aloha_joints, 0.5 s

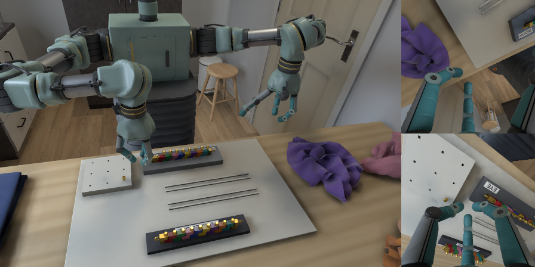R joints 93 27 -83 107 -126 120 131, 456 -86 89, 0 0 -100, 1 100 0, 19, tips 0 -18 147, 15 9 147, -15 8 147. L joints 116 61 -98 110 -116 123 -84, 427 334 162, 0 0 -100, -1 -100 0, 86, tips 0 111 126, 18 -10 146, -18 -10 147. Torso joints 239. Base. Camera 987 -84 584, -75 24 -62, 26 96 6
[2.017, 1.071, -1.708, 1.928, -2.027, 2.148, -1.462, 0.60, 0.000, 0.111, 0.126, 0.018, -0.010, 0.146, -0.018, -0.010, 0.147, 1.631, 0.467, -1.444, 1.873, -2.193, 2.099, 2.281, 0.13, 0.000, -0.018, 0.147, 0.015, 0.009, 0.147, -0.015, 0.008, 0.147, 0.239, 0.000, 0.000, 0.000]

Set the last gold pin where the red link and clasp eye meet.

[2.017, 1.072, -1.709, 1.927, -2.027, 2.147, -1.463, 0.61, 0.000, 0.113, 0.125, 0.019, -0.010, 0.147, -0.019, -0.010, 0.147, 1.616, 0.580, -1.483, 1.837, -2.200, 2.054, 2.153, 0.13, 0.000, -0.017, 0.146, 0.015, 0.009, 0.147, -0.015, 0.008, 0.146, 0.239, 0.000, 0.000, 0.000]
